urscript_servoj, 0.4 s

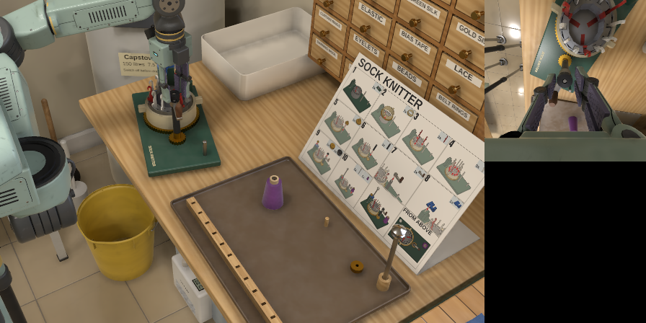R joints -92 111 78 102 66 97 -119, 603 275 173, 0 0 -100, 97 25 0, 33. Torso joints 608. Base. Camera 195 -811 1016, 35 64 -68, 88 -47 2
servoj([-1.5981, 1.9425, 1.3576, 1.7883, 1.1560, 1.6877, -2.0745])
rq_move(184)
set_torso([0.608])
set_base([0.000, 0.000, 0.0000])

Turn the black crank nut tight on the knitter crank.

servoj([-1.6071, 1.9779, 1.3848, 1.7885, 1.1286, 1.6530, -2.4648])
rq_move(254)
set_base([0.000, 0.000, -0.0005])
